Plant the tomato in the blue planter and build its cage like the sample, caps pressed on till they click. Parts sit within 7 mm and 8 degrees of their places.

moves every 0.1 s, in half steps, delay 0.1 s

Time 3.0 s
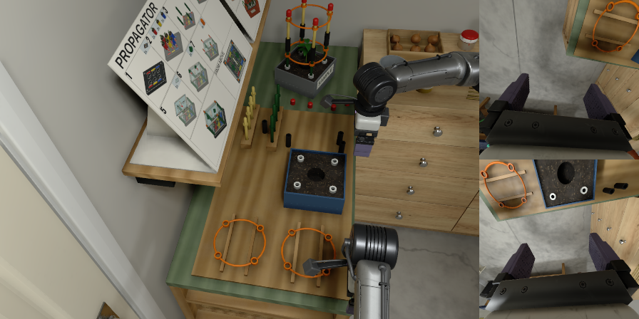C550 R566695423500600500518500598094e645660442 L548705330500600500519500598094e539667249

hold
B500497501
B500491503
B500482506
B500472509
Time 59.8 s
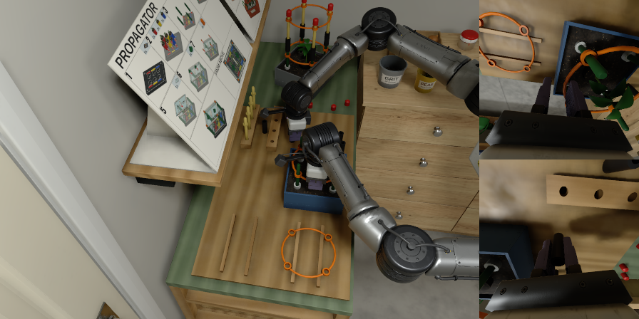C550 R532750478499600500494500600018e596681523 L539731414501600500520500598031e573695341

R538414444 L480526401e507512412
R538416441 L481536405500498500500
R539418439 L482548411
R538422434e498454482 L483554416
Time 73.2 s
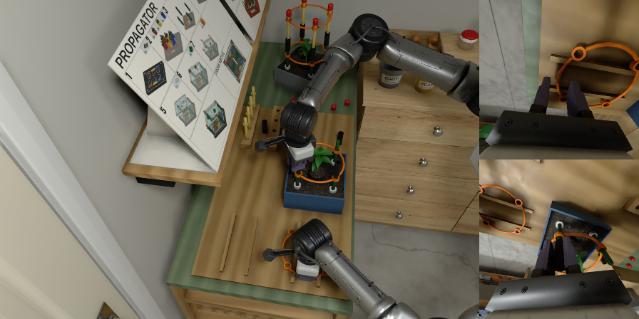C550 R527724426500600500468500595017e577665489 L529757361500600500519501598030e583709300

hold
hold
hold
R500498500
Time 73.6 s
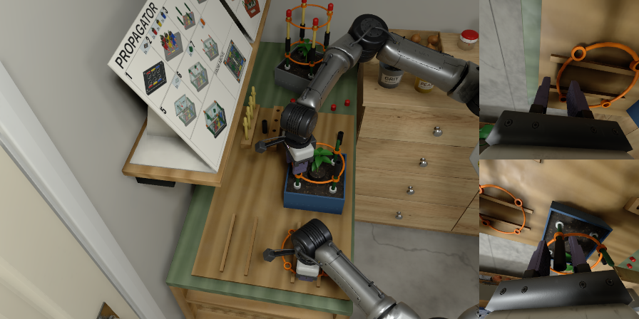C550 R527724426500600500468500595034e577666489 L529757361500600500519501598030e583709300

R500484500
R500466500
R502454506
R507450514500500500504
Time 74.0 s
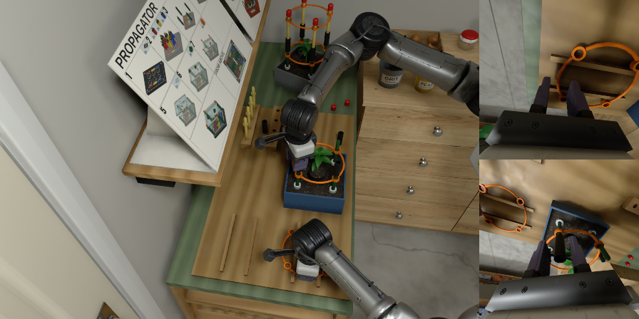C550 R527719426500600500468500595034e577664489 L529757361500600500519501598030e583709300

R525460538e528476539
R543476565e541482566
R555496584e550496584
R558512589e554508586
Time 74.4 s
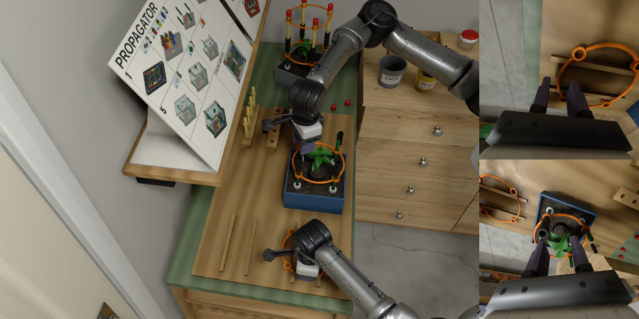C550 R535712439500600500468500595038e586660502 L529757361500600500519500598030e583709300

R558528584
R558540577
R556552574
R555562569
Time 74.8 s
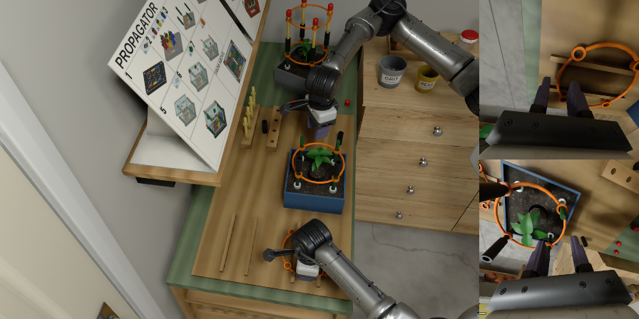C550 R546719454500600500468500595038e595664516 L529757361500600500519501598030e583709300

R554568565
R552570561e554536553
R551570560
R553568559
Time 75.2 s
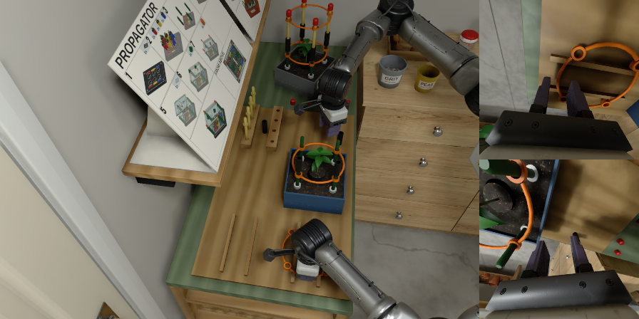C550 R557733468500600500468500595038e607673529 L529757361500600500519500598030e583709300

R553568559
R549566556
R537552542
R525534527e533530517
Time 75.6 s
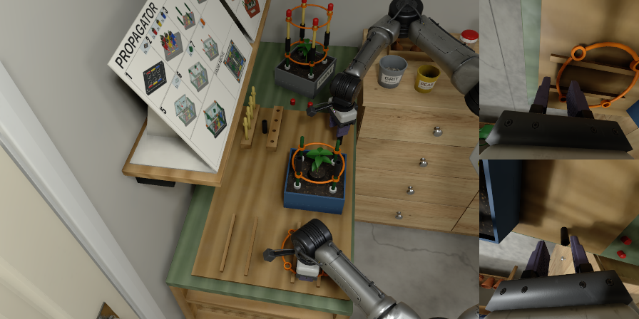C550 R568748481500600500468500595038e620682539 L529757361500600500519500598030e583709300

R512516514
hold
hold
hold
hold
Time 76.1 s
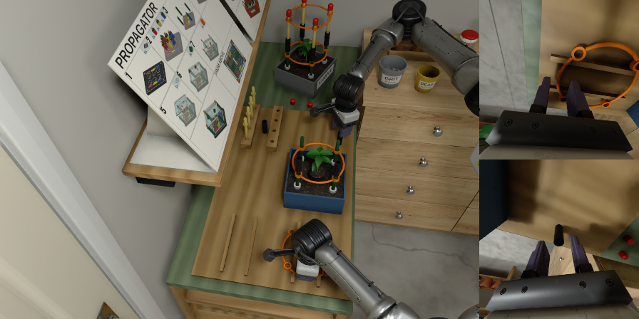C550 R571751483500600500468500595038e625687541 L529757361500600500519501598030e583709300

R499512498
R499526498
R500538500
R500544500501498502500
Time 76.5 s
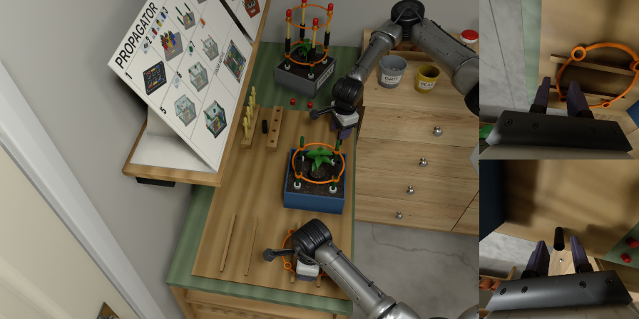C550 R570755483500600500468500595038e624687541 L529757361500600499519501598030e583709300

R500540500
R500530500500500500500
R500516500
hold
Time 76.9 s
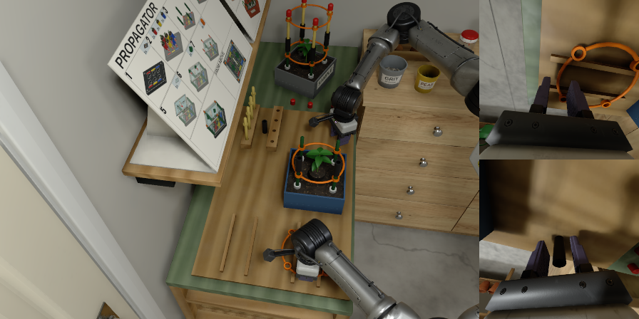C550 R570763483500600500468500595038e622689540 L529757361500600499519501598030e583709300

hold
R500500500500500500462
hold
hold
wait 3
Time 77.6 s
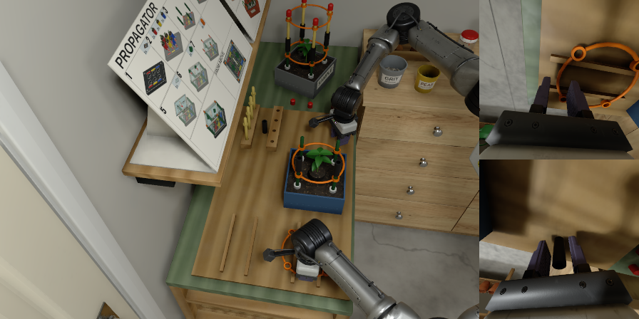C550 R570763483500600500468500595029e622689540 L529757361500600500519501598030e583709300

hold
hold
R500496500
R499482498
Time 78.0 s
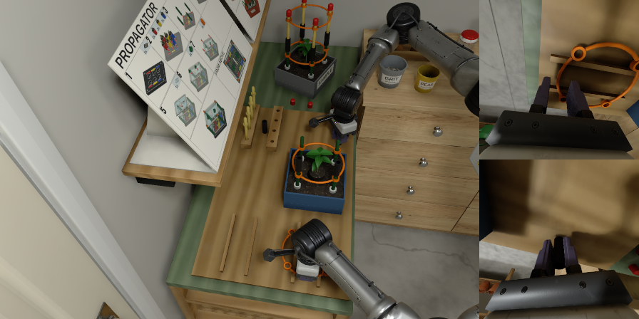C550 R570763483500600500468500595018e622689540 L529757361500600500519501598030e583709300

R497466492
R493442478
R489422462
R484414451e465462480
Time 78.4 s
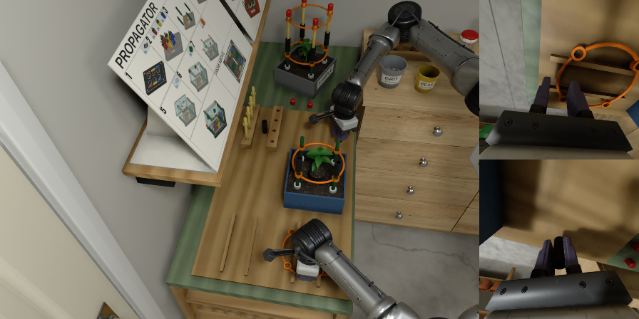C550 R570755481500600500468500595018e622687540 L529757361500600500519501598030e583709300

R482414447e459454474
R483412444e460452471
R483414444e460454469
R482416443e461452466
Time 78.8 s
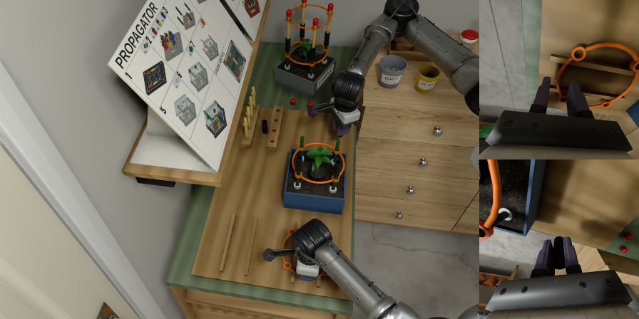C550 R566734468500600500467500595018e612676533 L529758361500600499519501598030e583709300

R480420441
R479428435
R479436432
R483458444
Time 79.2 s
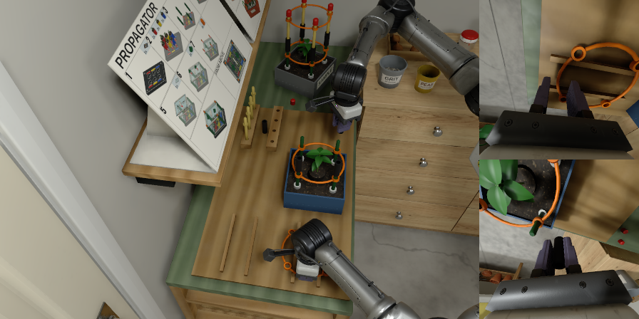C550 R562719457500600500468500595018e604668526 L529757361500600499519501598030e583709300

R486480461
R493492478
hold
hold
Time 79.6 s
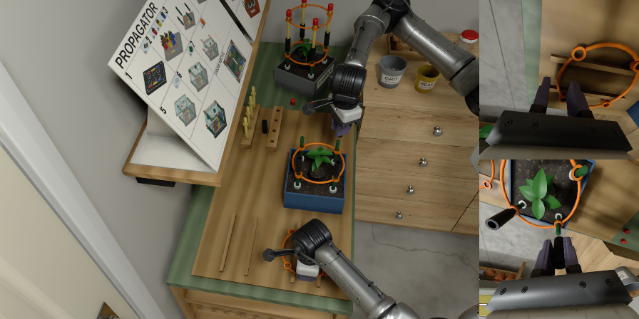C550 R559712447500600500467500595018e598663519 L529757361500600499519501598030e583709300

hold
hold
R500512500
R500524500
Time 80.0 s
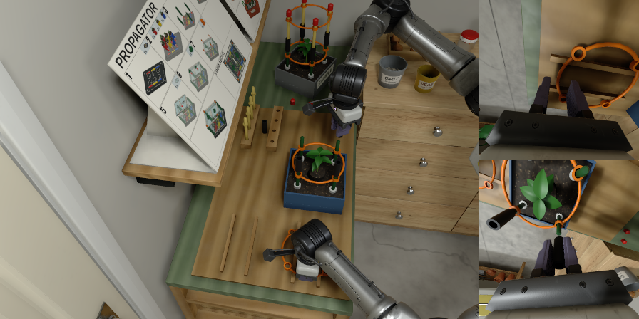C550 R559713447500600500468500595018e598663519 L529757361500600500519501598030e583709300

R500526500
R500524500
R500526500e498504501
R500530500
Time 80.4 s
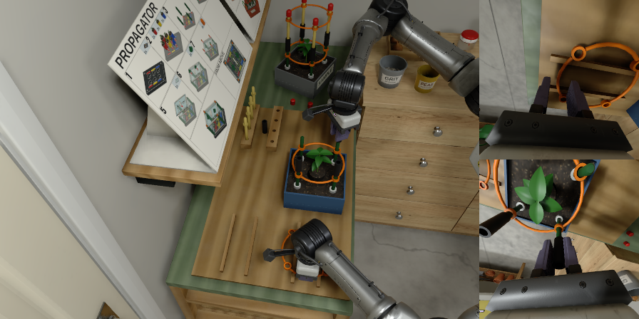C550 R559719447500600500468500595018e597666519 L529757361500600500519501598030e583709300

R500534500
R503542501500500500500
R504540499
R504534499
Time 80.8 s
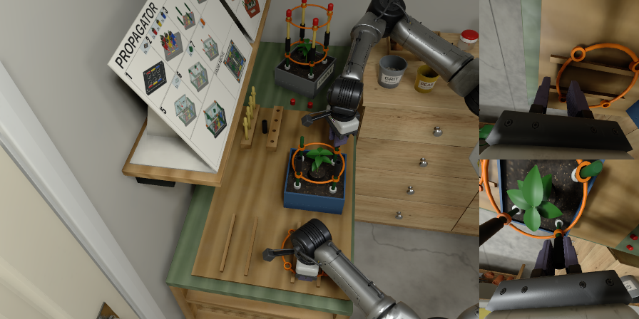C550 R559724447499600500468500595018e597668519 L529757361500600500519501598030e583709300

R506530501 L502500499
R506528501
R506518501
R504508499
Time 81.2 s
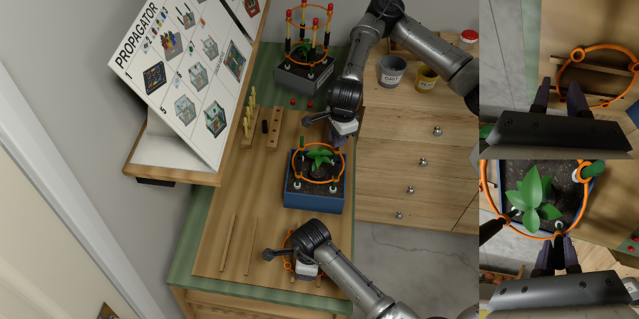C550 R559725447499600500468500595018e597668520 L528757362499600500519501598030e583709300

R504498499
R502488499
R500488500
hold
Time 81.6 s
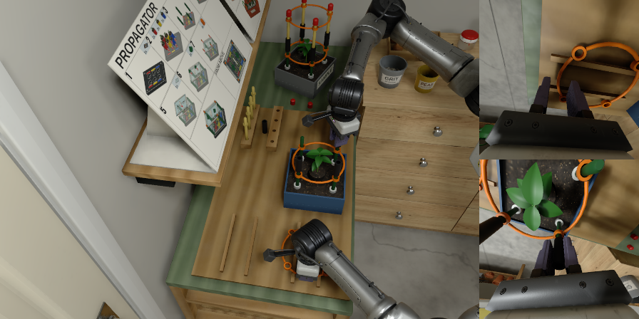C550 R559723447499600500468500595018e597668519 L529757361500600499519501598030e583709300

hold
hold
R500506500
R500510500500500500516
R500508500
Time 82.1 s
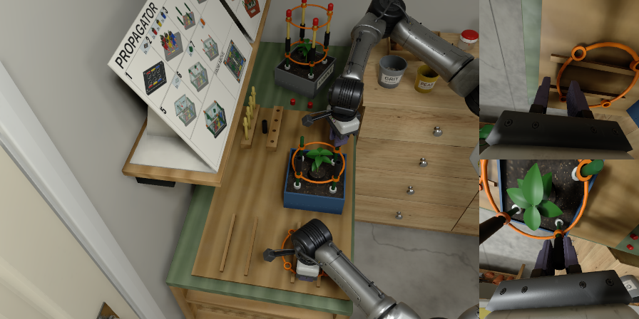C550 R559724447500600500468500595018e597668519 L529757361500600500519501598030e583709300

hold
hold
hold
hold
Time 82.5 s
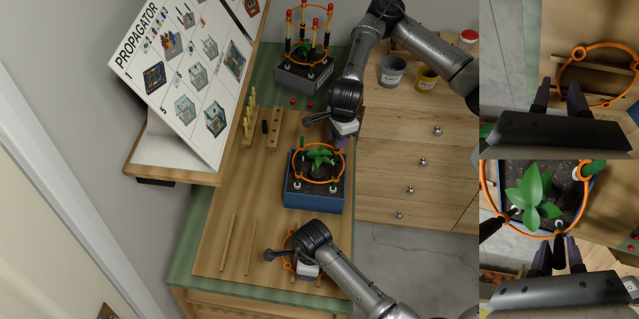C550 R559725447500600500468500595031e596668519 L529757361500600500519501598030e583709300

R500498500
R500482500
R498464501e506480498
R495452503501502502500e509474499
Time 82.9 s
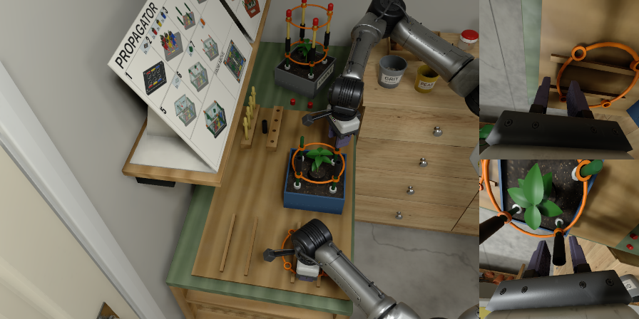C550 R559721447500600500468500595034e597667519 L529757361500600500519501598030e583709300

R488448510501504504504e513476501
R463458531499510510500
R438476555498518518500
R426500570499520520500
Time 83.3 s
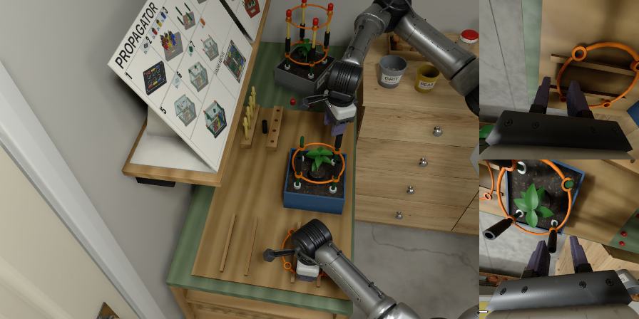C550 R551712454492600500475498597038e601664522 L529757361500600500519501598030e583709300

R427522574499520520500
R430540572499518520500
R435552569500516519500e512528518
R436560566499516517500e507528514
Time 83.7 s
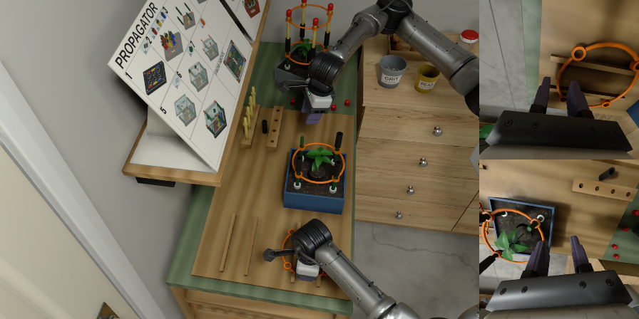C550 R538718468480598501488497599038e604669526 L529757361500600500519501598030e583709300

R436564566498518518500e507532514
R437564565499518520500e501532509
R437562565500518519500
R435562564500518519500
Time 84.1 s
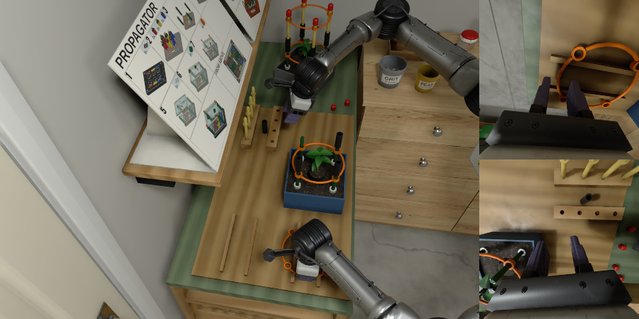C550 R524731482467594503501497600038e605676529 L529757361500600500519501598030e583709300

R433560566499518520500
R434558563499516520500
R437554561499516517500
R451544546499512513500
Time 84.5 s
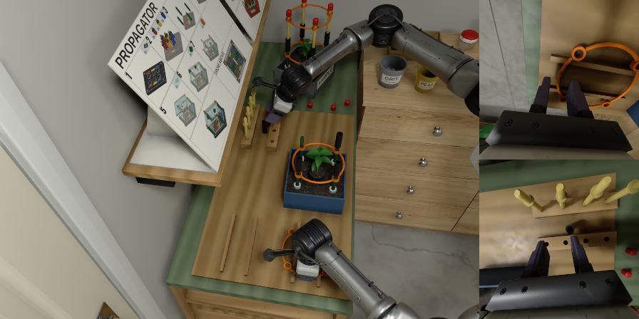C550 R508745498454589509516499599038e601684527 L529757361500600499519501598030e583709300

R469530530499508510500e487512492
R485516514
hold
hold
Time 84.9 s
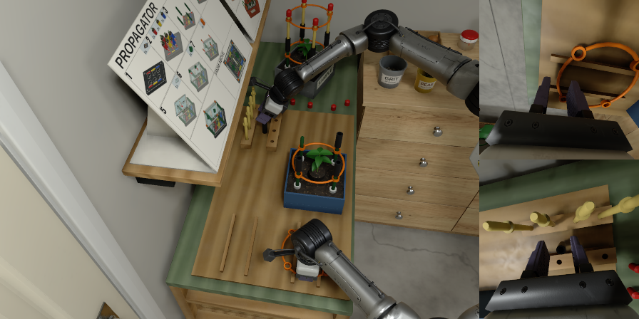C550 R504749502451587510520500598038e600686526 L529757361500600499519501598030e583709300

hold
hold
R500512500
R498526501
R499538498
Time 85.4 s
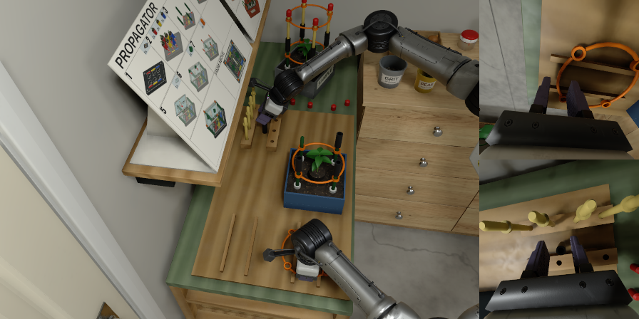C550 R504750502451587510520500598038e600686526 L529757361500600500519501598030e583709300

R499544498
R500540500
R500532500
R500516500
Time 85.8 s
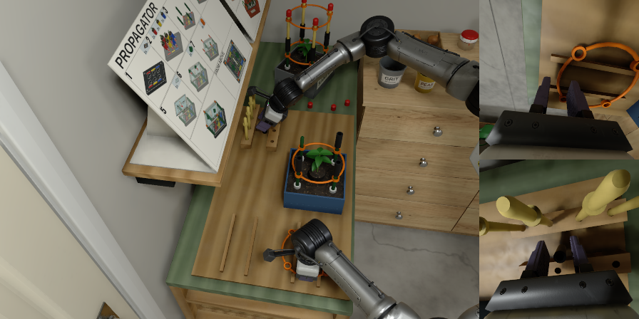C550 R504759502451587510519500598038e598690525 L529757361500600499519501598030e583709300

hold
hold
R500500500500500500462
hold
R500500500
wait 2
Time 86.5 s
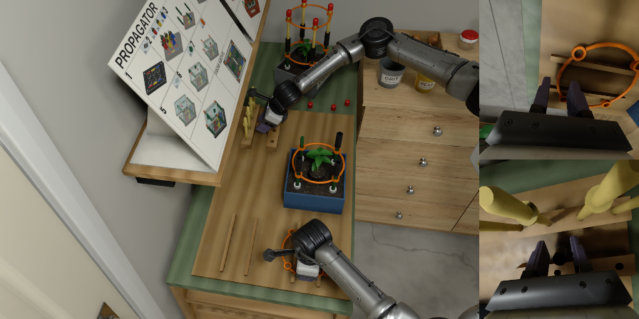C550 R504760502451587510519500598034e598691525 L529757361500600500519501598030e583709300

hold
hold
hold
R500496500
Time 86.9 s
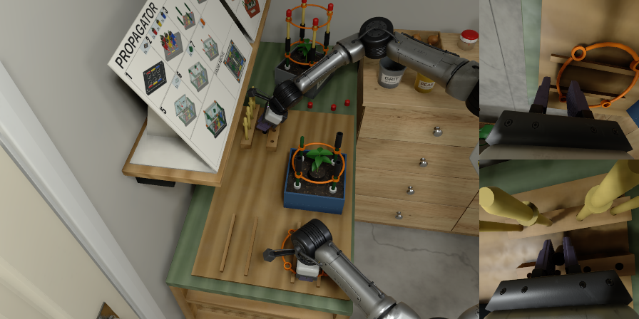C550 R504760502451587510520500598017e598691525 L529757361500600500519501598030e583709300

R499482498500502500500
R500464493500504500500e503478501
R506442477500508500500e503470501
R514426455500512500500e501462497
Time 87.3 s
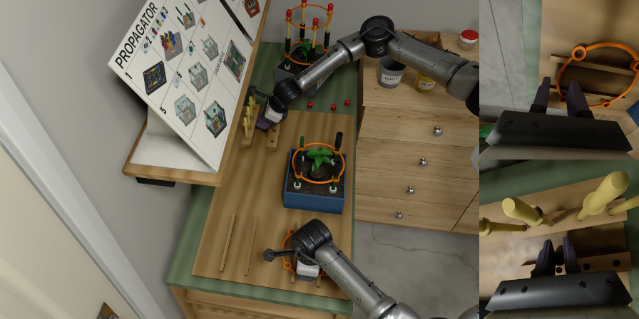C550 R504756501451586511521500598017e598689525 L529757361500600500519501598030e583709300

R525424440499510498500
R533428433499508498500
R539432431500506500500
R540432430500506500500
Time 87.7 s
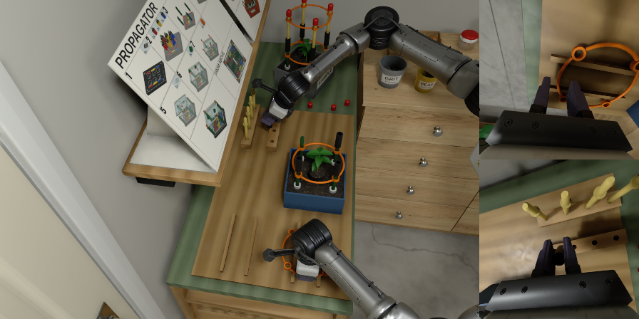C550 R509740489452587514528500596017e599681525 L529757361500600500519501598030e583709300

R542432429500506500500
R542434429499508498500e491462482
R544436428499510498500e486458475
R544436428500512500500e483458470
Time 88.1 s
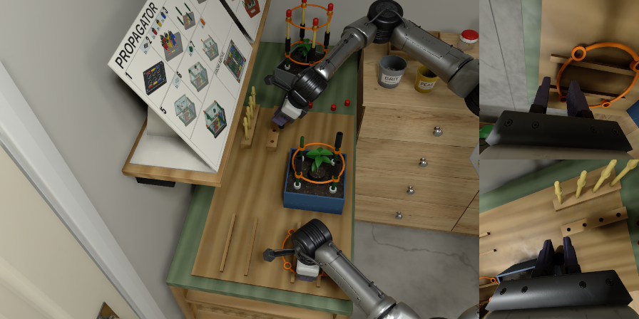C550 R518726474452586516533500594017e598674523 L529757361500600500519501598030e583709300

R544442428500512500500e484456468
R542450429499512498500e481460464
R536466443499510498500
R525480462500506500500
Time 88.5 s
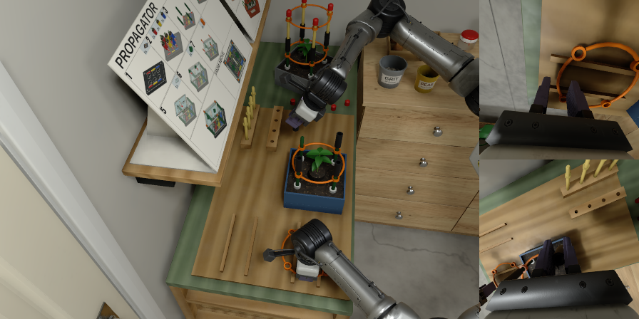C550 R527713459454587520541500591017e595665516 L529757361500600499519501598030e583709300

R512492482
hold
hold
hold
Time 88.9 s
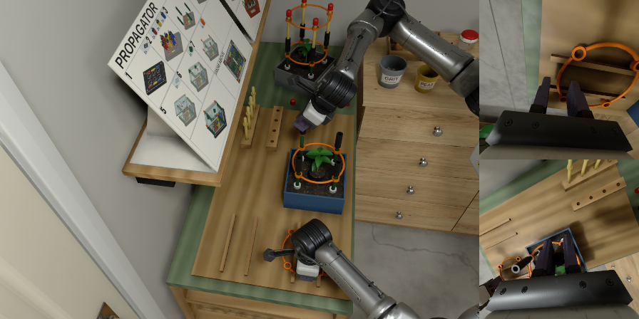C550 R531710454455587522544500590017e593663514 L529757361500600500519501598030e583709300

R500512500
R498522501
R498526501502502499500
R500524500
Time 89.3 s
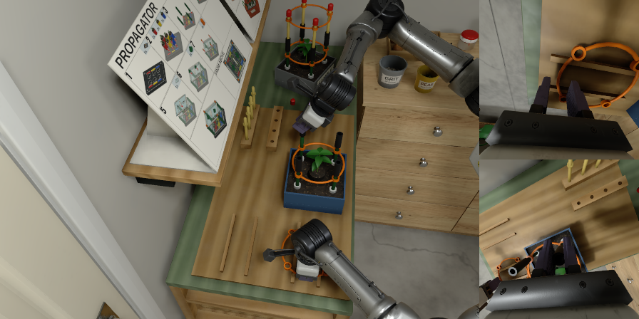C550 R531713454455587522544500590017e593664514 L529757361500600500519501598030e583709300

R500526500500500500500
R500528500
R500532500
R501540502
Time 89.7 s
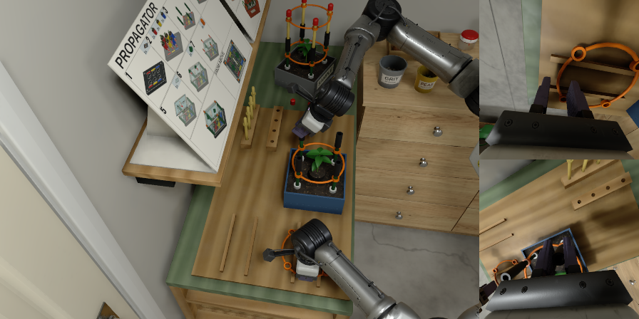C550 R530718454455586522544500590017e592666514 L529757361499600500519501598030e583709300

R501540502
R499536503
R499526503
R502524503
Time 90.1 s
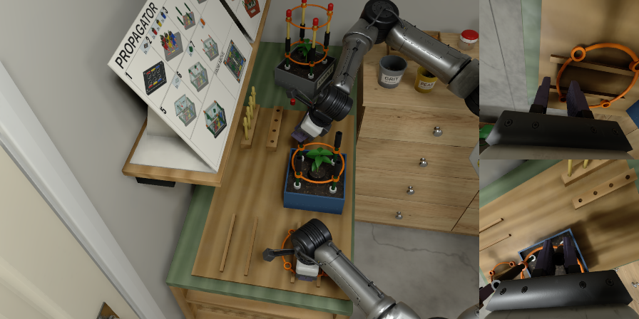C550 R530722454455586522544500590017e591669514 L529757362499600500519501598030e583709300

R504516502e499500498
R503508501e499492496
R504498499e501494497
R504490499
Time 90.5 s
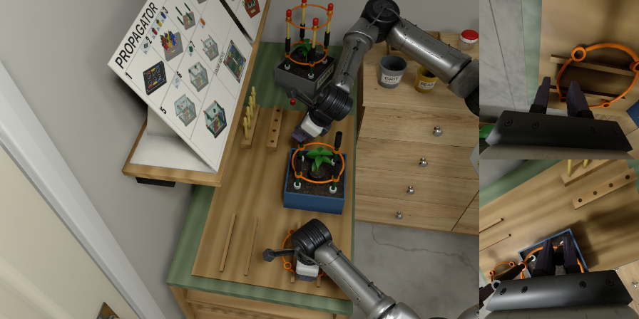C550 R531722454455586522544500590017e591668514 L529758361500600499519501598030e583709300

R502490499
hold
hold
R500498500
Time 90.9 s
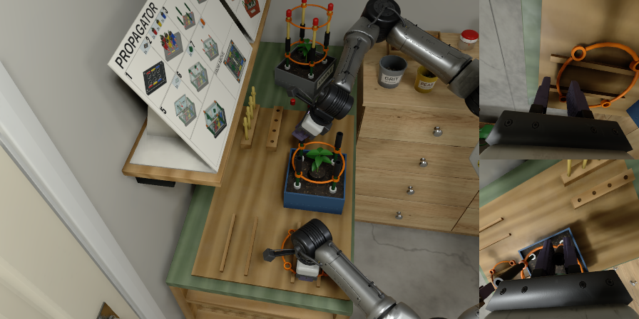C550 R531721454455587522544500590017e591667514 L529757361500600500519501598030e583709300

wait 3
R500506500
R500510500500500500517
R500508500
hold
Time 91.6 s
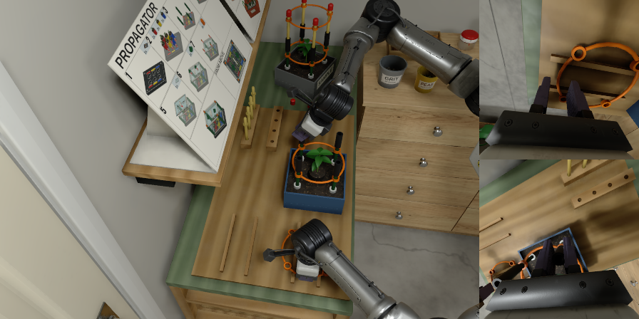C550 R531721454455587522544500590017e591668514 L529757361500600500519501598030e583709300

hold
hold
hold
R500498500
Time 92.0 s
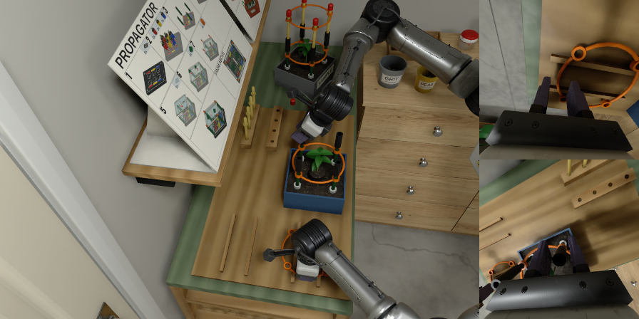C550 R531722454455587522544500590034e591668514 L529757361500600500519501598030e583709300

R500482500
R500464500
R496452505499500498500
R487454516497500495497
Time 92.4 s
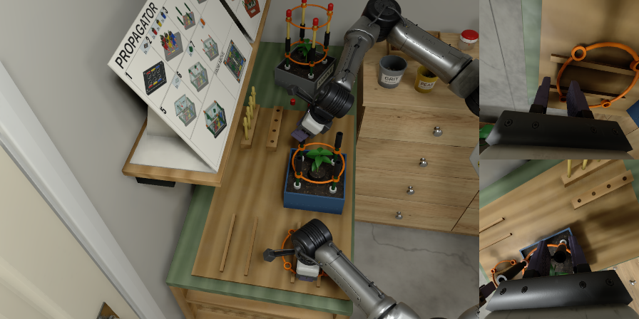C550 R531718454455587522544500590034e592666514 L529757361500600500519501598030e583709300

R468478542495500489500
R451504568493500486500e512512518
R446530581492500484500e507524517
R446546581492500484500e502530513
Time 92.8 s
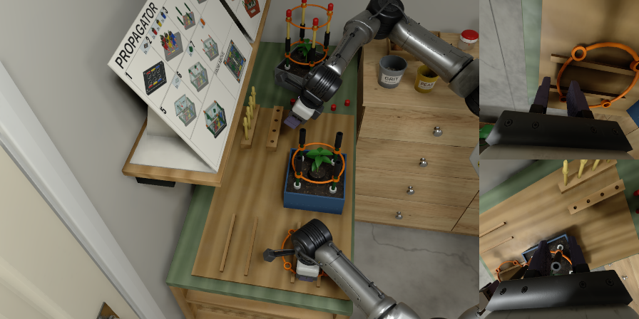C550 R524713462462591519544500590031e594666516 L529757361500600500519501598030e583709300

R446558574491500482500
R440560566490500481500
R431552555490500478500
R424540545489500476500
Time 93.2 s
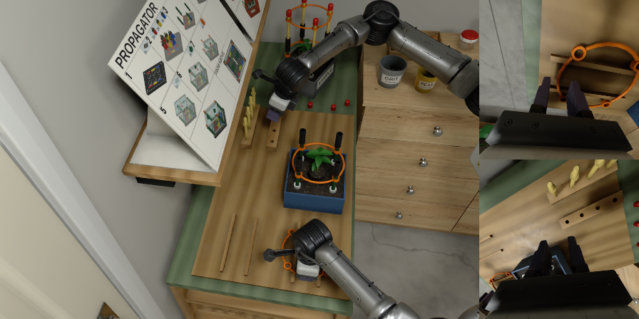C550 R512724479475596512544500590031e592674517 L529757361500600499519501598030e583709300

R430528532490500478500
R444518520491500482500
R451510513493500486500
R454512511494500487500
